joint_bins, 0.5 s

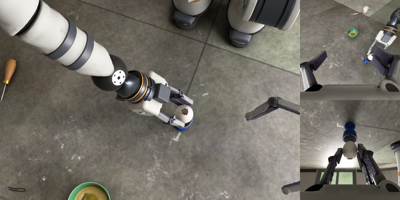R joints 111 19 43 85 164 4 68, 355 0 118, -11 62 -77, -99 -17 1, 42. L joints 144 62 21 128 -56 29 127, 421 167 301, 52 -61 -60, -74 -67 4, 120. Torso joints 44. Camera 560 15 857, -27 -12 -96, -36 93 -1

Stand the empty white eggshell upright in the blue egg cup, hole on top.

105 127 146 102 85 140 155 87 129 128 128 128 128 128 128 255 128
